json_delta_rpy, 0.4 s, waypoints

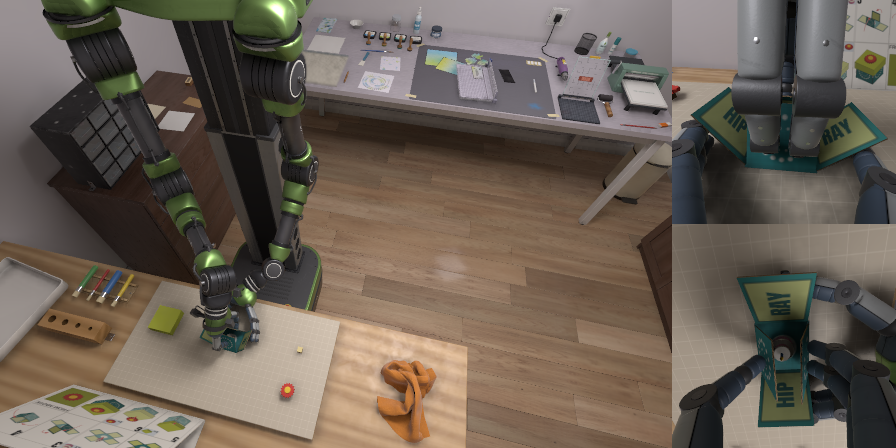R 502 125 862, 0 0 -100, -100 1 0, 43, tips 0 -28 146, 12 33 148, -12 31 148. L 487 125 840, 97 -1 -24, -2 -100 -5, 126, tips 0 77 144, 12 -76 145, -12 -80 143. Base. Camera 794 527 1940, -58 -13 -81, -22 98 0

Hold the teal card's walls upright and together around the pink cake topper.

{"right": {"position": {"x": 0.2, "y": -0.2, "z": -3.8}, "grip": 0.36, "thumb": {"thumb_x": 0.0, "thumb_y": -3.5, "thumb_z": 0.3}, "index": {"index_x": 0.0, "index_y": -3.3, "index_z": -1.6}, "middle": {"middle_x": 0.0, "middle_y": -1.5, "middle_z": -1.4}}, "left": {"grip": 0.82, "thumb": {"thumb_x": 0.0, "thumb_y": -17.9, "thumb_z": 1.6}, "index": {"index_x": 0.0, "index_y": 19.6, "index_z": 1.6}, "middle": {"middle_x": 0.0, "middle_y": 19.1, "middle_z": 3.7}}}
